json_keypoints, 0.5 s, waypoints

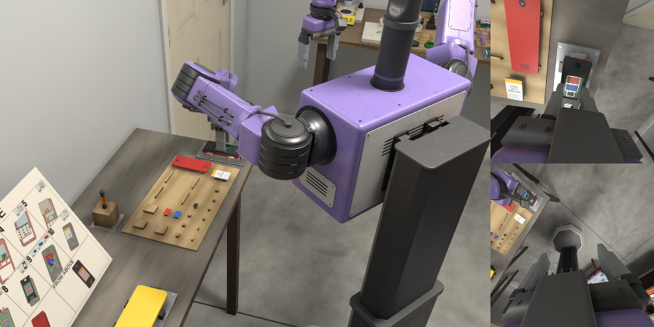R 401 -139 357, 0 0 -100, 0 -100 0, 94. L 573 60 50, 1 0 -100, 63 -77 0, 34. Base. Camera -523 771 962, 64 -47 -61, -57 -82 3
{"right": {"points": [400.6, -138.7, 477.0, 400.5, -81.6, 357.0, 400.5, -195.6, 356.9]}, "left": {"points": [572.2, 60.3, 170.2, 589.8, 39.6, 50.3, 555.8, 81.3, 50.2]}, "base": [0.0, 0.0, 0.000]}

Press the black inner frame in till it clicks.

{"right": {"points": [400.5, -138.5, 477.0, 400.5, -81.5, 357.0, 400.5, -195.5, 357.0]}, "left": {"points": [572.7, 60.9, 158.7, 590.5, 40.4, 38.8, 556.1, 81.8, 38.7]}, "base": [-0.1, 0.0, 0.000]}
